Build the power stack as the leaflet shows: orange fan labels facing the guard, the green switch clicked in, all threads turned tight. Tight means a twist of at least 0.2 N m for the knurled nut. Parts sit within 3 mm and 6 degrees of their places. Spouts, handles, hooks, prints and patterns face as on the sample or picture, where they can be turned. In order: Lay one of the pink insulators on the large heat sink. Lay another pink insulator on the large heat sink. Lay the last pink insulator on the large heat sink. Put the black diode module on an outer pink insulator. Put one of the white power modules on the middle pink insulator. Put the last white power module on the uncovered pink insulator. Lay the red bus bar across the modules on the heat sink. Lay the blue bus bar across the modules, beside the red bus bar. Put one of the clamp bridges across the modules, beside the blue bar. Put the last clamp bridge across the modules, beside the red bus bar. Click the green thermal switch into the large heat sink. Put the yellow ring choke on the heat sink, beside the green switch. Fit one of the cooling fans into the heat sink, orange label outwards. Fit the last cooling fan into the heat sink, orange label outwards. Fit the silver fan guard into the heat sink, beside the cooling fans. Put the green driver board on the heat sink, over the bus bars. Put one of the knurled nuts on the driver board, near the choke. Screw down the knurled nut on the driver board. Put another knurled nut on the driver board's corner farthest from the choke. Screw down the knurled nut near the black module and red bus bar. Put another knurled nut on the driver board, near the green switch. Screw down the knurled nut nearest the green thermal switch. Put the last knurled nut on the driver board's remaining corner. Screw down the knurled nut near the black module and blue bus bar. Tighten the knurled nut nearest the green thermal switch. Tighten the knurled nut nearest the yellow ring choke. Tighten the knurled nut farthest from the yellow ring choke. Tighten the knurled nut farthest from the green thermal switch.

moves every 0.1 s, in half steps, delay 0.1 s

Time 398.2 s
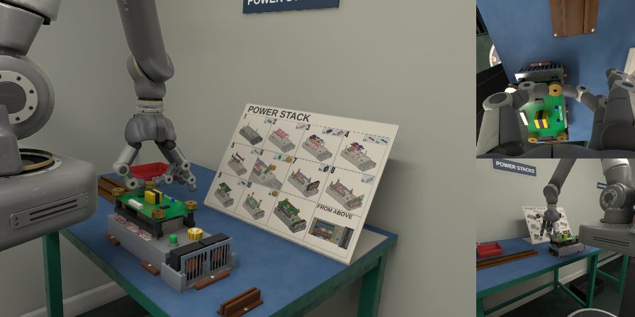C514 R452571465500600500592500540019t500477657i530599675m500519659r470597676e437421409

R498500500500602500500t500501500i500502499m500499500r500501500
R498500500500576500500t500498500m500501500
R500500500500496498500t500497500m500502500e506500498
R500500498500424498500t500496500m500502500e516502494
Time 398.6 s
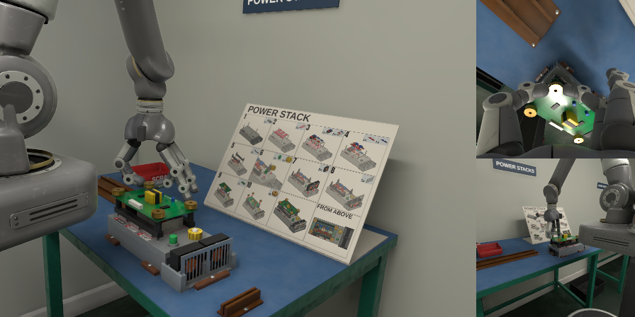C514 R452571465500600500600500498023t500476657i530601674m500522660r470599675e436421410

R500500500500398500500m500502499
R500500500500396500500
R500500500500398500500i500502499m500501499r500501499
R500500500498398500500i500512492m500501500r500512493
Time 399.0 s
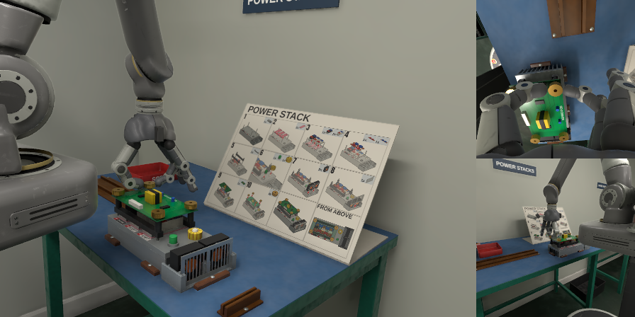C514 R452571465500600500571500570027t500473657i530601674m500523659r470599675e439421408

R500500500498398500500i500515490m500501501r500514491
R500500500500398500500i500515490m500501501r500515490
R500500498500396500500i500513490r500512491
R500500500500394500500i500509493r500512490
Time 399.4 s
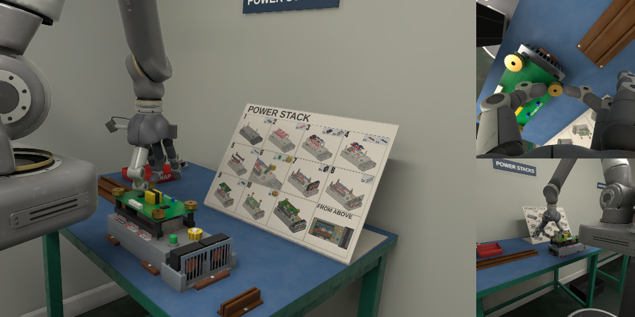C514 R452571464501600500499500600028t500473657i530620661m500524660r470615665e442422407

R500500500500394502500r500509492e528508486
R502500500500394500500i500505496r500506495
R502498500500392500500
R498500500500392500500i500502498
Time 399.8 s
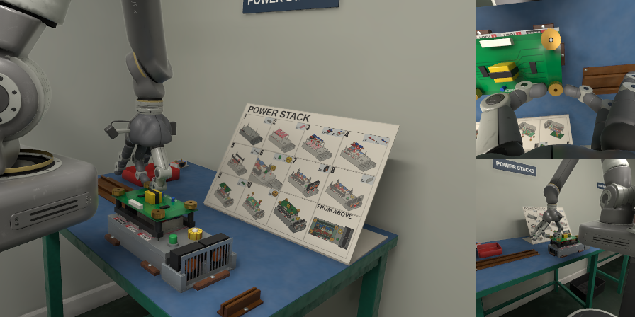C514 R452571465500600500425500566028t500473657i530624658m500524660r470624657e448423404

R500500500500394500500t500505501m500495500e536510487
R500500500500392500500t500511501
R502500500500400500500m500495500
R500500500500442500500t500499500m500499500
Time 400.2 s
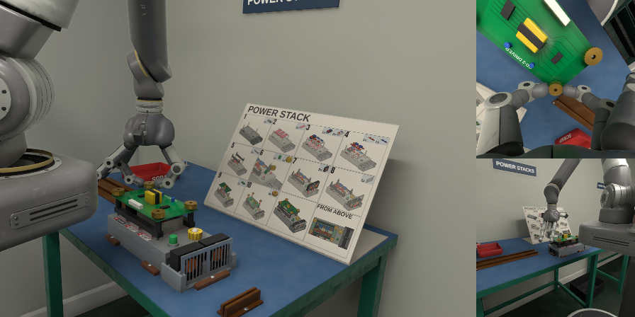C514 R452571465500600500401500490020t500478659i530625657m500522661r470624657e456426401

R498500500500482500500t500499498i500498502m500494497r500498502
Rt500502497i500493506m500490495r500493506
Rt500505496m500488494r500493506
R500500500500512500500i500493506r500492506
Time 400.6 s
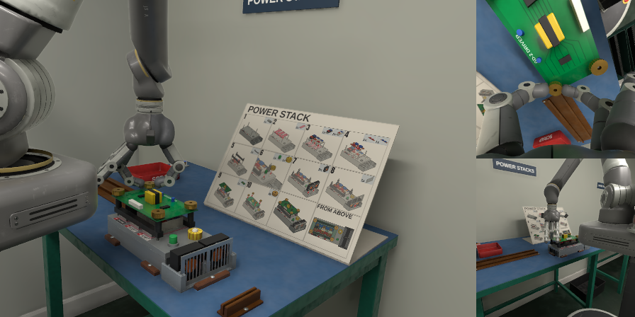C514 R452571465500600500402500482019t500477658i530620661m500520660r470619661e457426401

R500500500500552500500t500507497i500492506m500489495r500492506
R500500500500590500500i500492506m500489495r500492506
R500500500500606500500i500492506r500492505
R500500500500608500500i500492505r500492505
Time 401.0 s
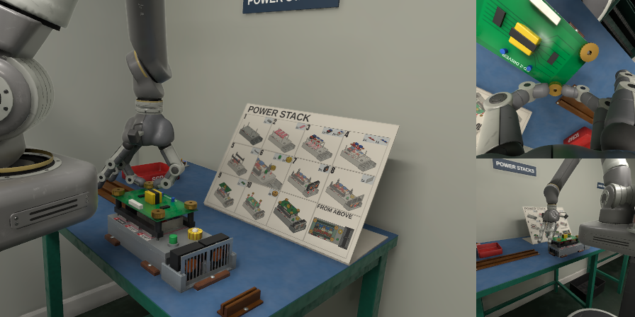C514 R452571465500600500408500539018t500477657i530611668m500519659r470610668e451424404

R500500500500608500500i500494504r500492505
R500500500500608500500i500497502r500492505
R500500500500606500500i500497502r500492504
R500500500500606500500i500498501r500495502e482496506
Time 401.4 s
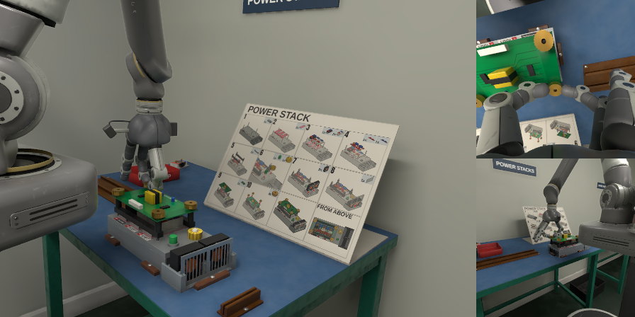C514 R452571465500600500468500595018t500477657i530606672m500519659r470600674e444422406

R500498500500606500500i500499500r500497501
R500500498500604500500r500496501
R498500500500602500500i500498501
R500500500500602500500i500496502
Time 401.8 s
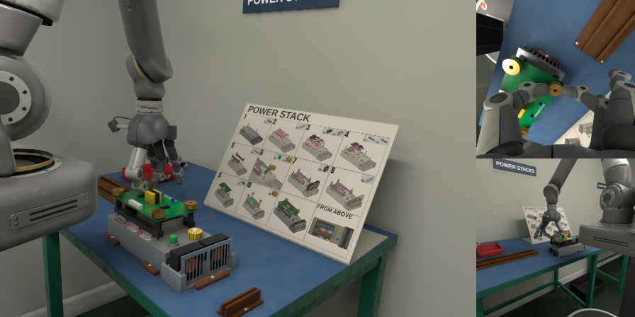C514 R452571465500600500547500588018t500478657i530604672m500519659r470595676e440422408

R500500500500602500500
R498498500500602500500
R500500500500602500500t500505498i500498501m500492497
R500500500500602500500t500501499i500501500m500497499
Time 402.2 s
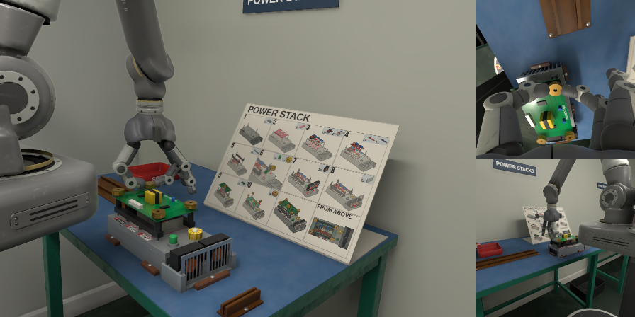C514 R452571464500600500596500527018t500478658i530600674m500519660r470594676e437421410

R498498500500592500500t500499500m500501500
R500500500500522500500t500498500m500502500
R500500500500440500500t500496500m500503500e514502496
R500500500500402500500
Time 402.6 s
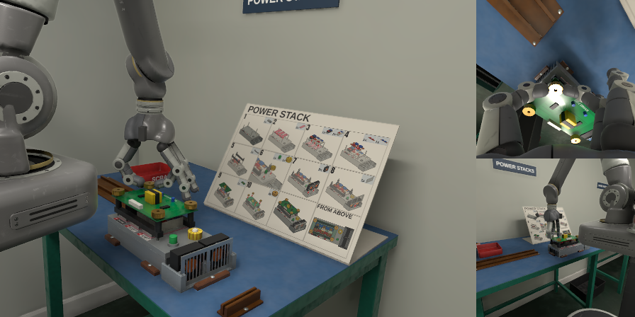C514 R452571465500600500599500511023t500475658i530602674m500522660r470594676e436421410

R500500500500396500500t500497500i500501499m500502499r500502499
R500500500500396500500i500503498r500504498
R500500500500398500500i500511493m500501500r500514493
R500500500500398500500i500517488r500522488
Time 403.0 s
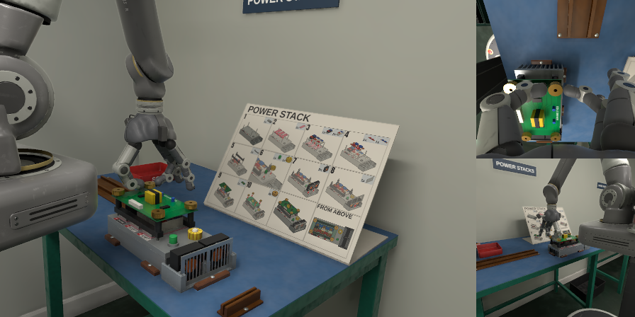C514 R452571465500600500561500580028t500473657i530605672m500524659r470599674e439422408

R500500500500398500500i500516488r500520488
R500500500500398500500i500512491m500501500r500514490e524504488
R500500498500396500500i500507494r500509493
R500500498500394500500i500504496r500506495
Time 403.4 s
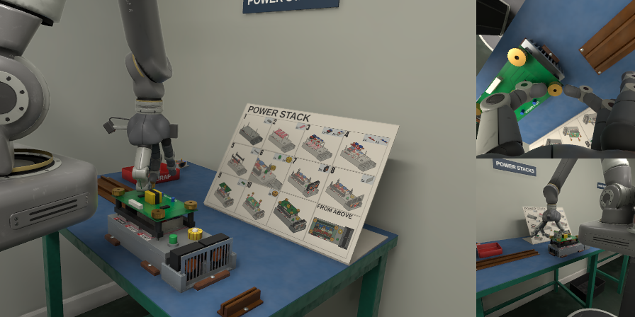C514 R452571464500600500484500599029t500473658i530622659m500525660r470621660e444422406

R500500500500394500500i500502498r500504497
R500500500500394500500
R500500500500392500500
R500500500500392500500t500503500m500498500
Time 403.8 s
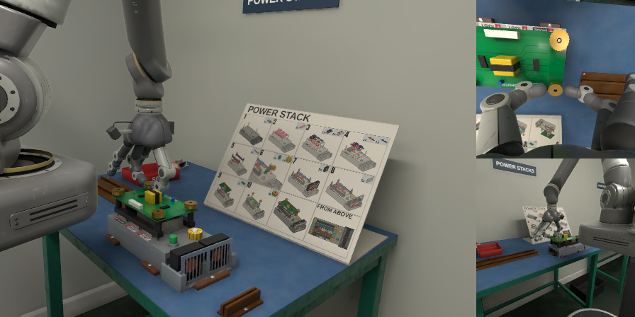C514 R452571464500600500416500554029t500472658i530624657m500525660r470623658e449424404

R500500500500392500500t500511500m500489500e542514485
R502500500500394500500t500502499i500499501m500498499r500501499
R502500500500428500500t500503498i500495505m500495497r500498501
R500500502500472500500t500503497i500493506m500492495r500494505
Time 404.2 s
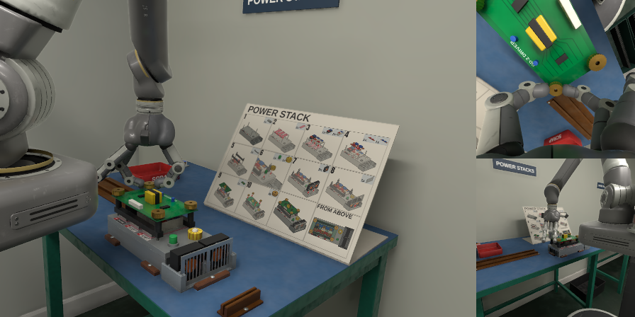C514 R452571464500600501401500484022t500477657i530623658m500522660r470622660e457426401

Rt500505498i500493506m500490495r500492506
Rt500506498i500492506m500490496r500493505
R500498500500504500500i500492506r500495503
R500500500498538500500t500506498i500492506m500490496r500499501
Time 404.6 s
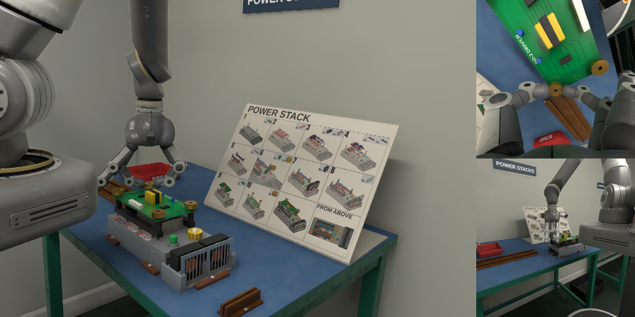C514 R452571465500600501402500482019t500478657i530614666m500520659r470607671e457426401

R500500500498582500500i500492505
R500500500500604500500i500492505m500489496r500503498
R500500500500608500500r500501499
R500500500500608500500i500494503
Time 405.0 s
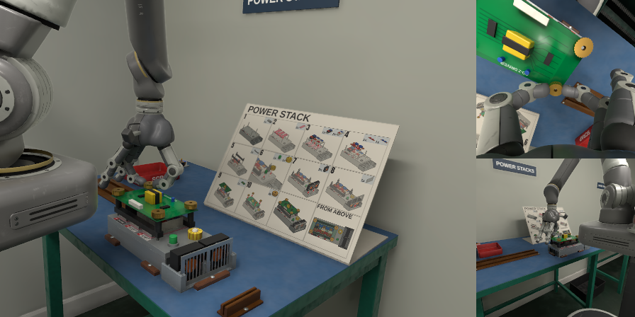C514 R452571464500600500415500552018t500478657i530605672m500520659r470607671e450424404

R500500500500608500500
R500500500500606500500i500496502
R500500500500608500500i500495502
R500500500500608500500
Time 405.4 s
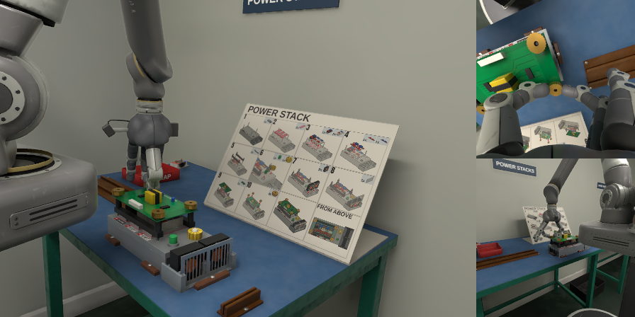C514 R452571465500600500483500598018t500478657i530599674m500520659r470603673e443422407

R500500500500604500500
R500500500500602500500i500497501
R500500500500602500500
R500500500500602500500e492500504
